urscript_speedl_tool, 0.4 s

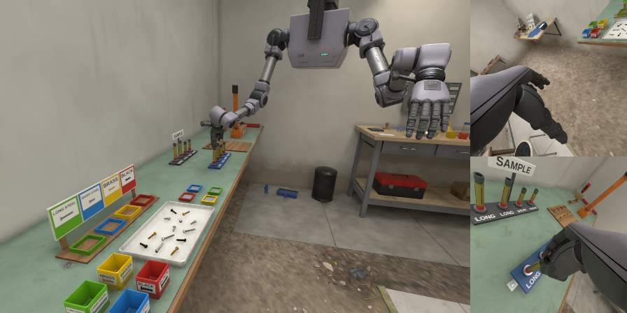R -114 344 1247, 1 100 1, -15 0 99, 14, tips 15 31 124, 22 61 125, 5 60 125, -12 43 56, -28 40 51. L 497 111 614, 0 100 0, 53 0 85, 96, tips 15 12 123, 26 -105 124, 5 -106 125, -16 -106 122, -40 -102 103. Base. Camera 464, 1 31 95, 100 -2 0

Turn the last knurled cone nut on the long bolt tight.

speedl(in_tool([-0.002, 0.002, 0.001, 0.01, 0.00, -1.67]), a=5) # right
rq_move(196) # right
set_thumb([0.000, -0.013, 0.001]) # right
set_index([0.000, 0.010, 0.001]) # right
set_middle([0.000, 0.012, 0.001]) # right
set_ring([0.000, 0.000, 0.000]) # right
set_little([0.000, 0.000, 0.000]) # right
speedl(in_tool([0.000, 0.000, 0.000, 0.00, 0.00, 0.00]), a=5) # left
rq_move(0) # left
set_thumb([0.000, 0.000, 0.000]) # left
set_index([0.000, 0.000, 0.000]) # left
set_middle([0.000, 0.000, 0.000]) # left
set_ring([0.000, 0.000, 0.000]) # left
set_little([0.000, 0.000, 0.000]) # left
set_base([0.000, 0.000, 0.000])
